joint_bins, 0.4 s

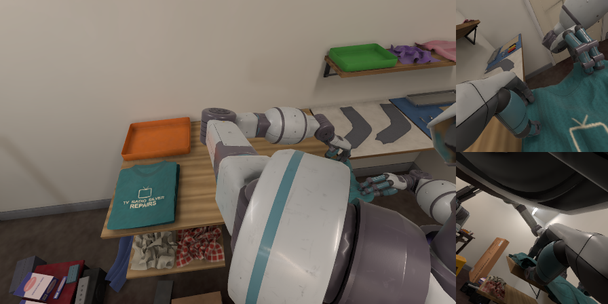R joints 62 17 -59 36 145 -109 -114, 615 -41 803, -47 76 -45, -24 38 89, 16, tips 21 36 153, 30 73 155, 6 73 155. L joints 82 42 -90 90 69 -38 3, 741 104 813, -1 2 -100, -66 75 2, 50, tips 21 -23 153, 30 -93 155, 5 -93 154. Torso joints 519. Base. Camera -133 181 1660, 62 35 -71, 43 -90 -6

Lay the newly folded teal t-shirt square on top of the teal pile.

129 126 128 123 127 126 126 0 128 133 128 128 122 128 128 122 128 128 128 128 128 128 128 128 106 129 128 128 128 128 128 128 128 128 128 128 128 128
